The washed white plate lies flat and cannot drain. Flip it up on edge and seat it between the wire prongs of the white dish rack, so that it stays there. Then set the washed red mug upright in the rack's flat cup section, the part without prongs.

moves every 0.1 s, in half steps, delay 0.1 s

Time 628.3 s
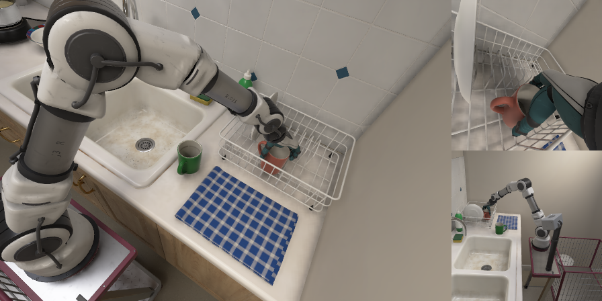C550 R564643363500600500595500532089t515494624i521599625m504599626r488595622e461543321

Rt500499500r500506500
Rt500502501
Rt500502501
hold
hold
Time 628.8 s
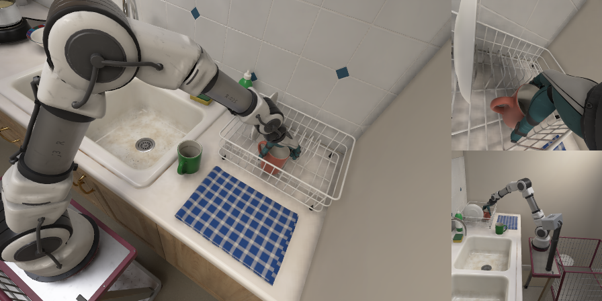C550 R564643363500600500595500532096t515487623i521606624m504607625r488607622e461543321

hold
R497494499
R497492499
R497480499
R497458499
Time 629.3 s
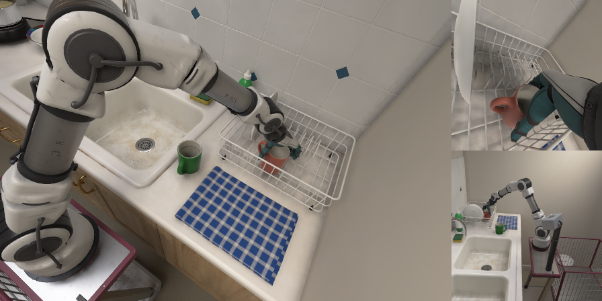C550 R564642363500600500595500532096t515488623i521606624m504607625r488607622e461543321

R496434497
R493420495
R490414489
R484410477
R477408464
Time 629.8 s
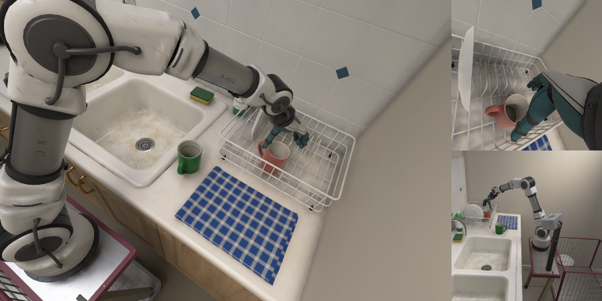C550 R563624362500600500595500532096t515488623i521606624m504607625r488607622e455539317

R471406456
R472412458
R475426463
R481444472
R488468486
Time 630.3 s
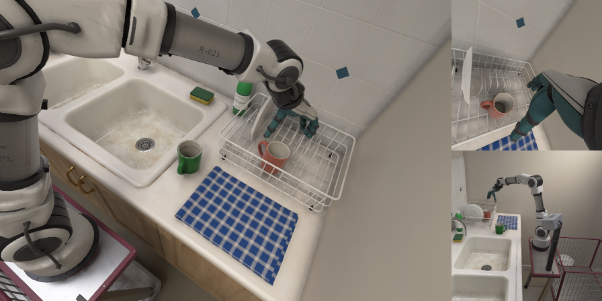C550 R557604352500600501595499532096t515488623i521606624m504607625r488607622e443533308

R495488496
hold
hold
hold
hold
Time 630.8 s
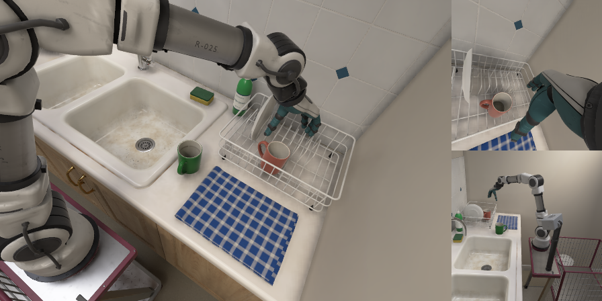C550 R556601350500600500595500532096t515488623i521606624m504607625r488607622e442532306

hold
hold
hold
hold
hold
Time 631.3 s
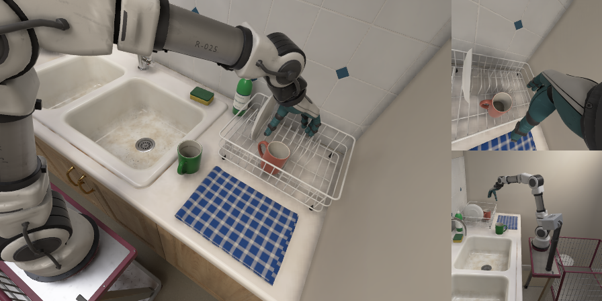C550 R556601350500600500595500532096t515488623i521606624m504607625r488607622e442532306

hold
hold
hold
hold
hold
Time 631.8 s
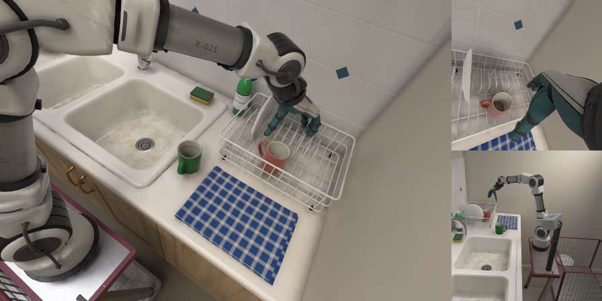C550 R556601350500600500595500532096t515488623i521606624m504607625r488607622e442532306

hold
hold
hold
hold
hold
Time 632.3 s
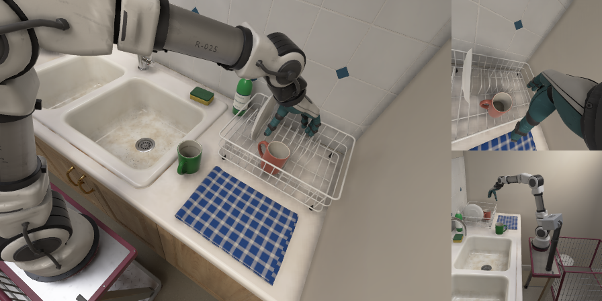C550 R556601350500600500595500532096t515488623i521606624m504607625r488607622e442532306

done
